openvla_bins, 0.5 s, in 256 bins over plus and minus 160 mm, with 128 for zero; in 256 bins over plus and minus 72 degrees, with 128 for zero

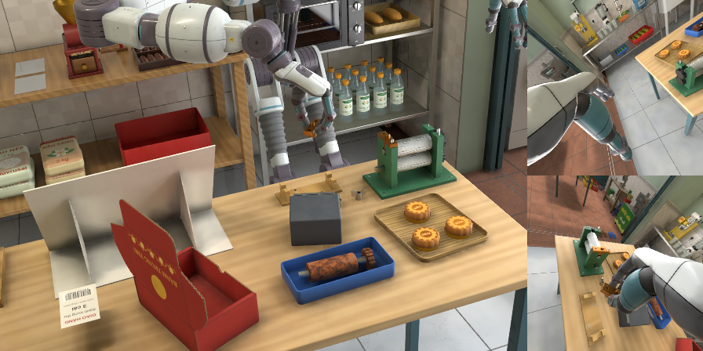R 125 -132 1666, 8 85 51, 91 15 -39, 16, tips 22 39 153, 31 75 155, 6 76 155. L 665 -389 1822, 9 85 52, -31 -47 83, 119, tips 21 14 152, 30 -130 154, 6 -130 154. Base. Camera 959, -9 -85 -51

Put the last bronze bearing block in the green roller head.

231 112 137 125 102 112 3 128 128 128 128 128 128 128 128 128 128 128 128 128 128 128 255 128 128 128 128 128 128 128 128 128 128 128 128
